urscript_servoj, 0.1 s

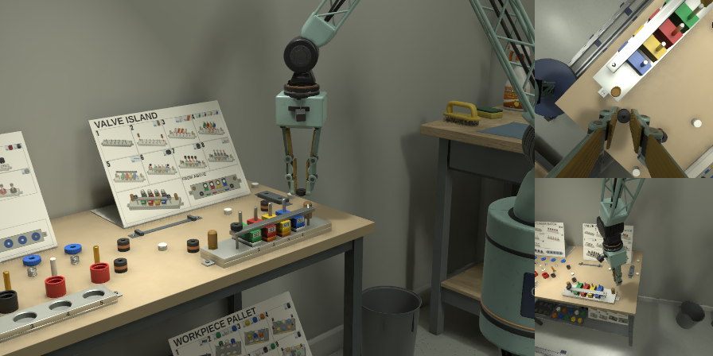R joints 85 24 120 -1 36 -84, 84 -620 97, -1 -1 -100, 1 -100 1, 26. Torso joints 21. Base. Camera 1758 -305 621, -93 -23 -28, -23 97 -2
servoj([1.4757, 0.4143, 2.0871, -0.0260, 0.6317, -1.4693])
rq_move(217)
set_torso([0.021])
set_base([0.000, 0.000, 0.0000])

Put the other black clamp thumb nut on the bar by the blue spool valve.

servoj([1.4408, 0.3959, 2.0845, -0.0102, 0.6583, -1.8049])
rq_move(255)
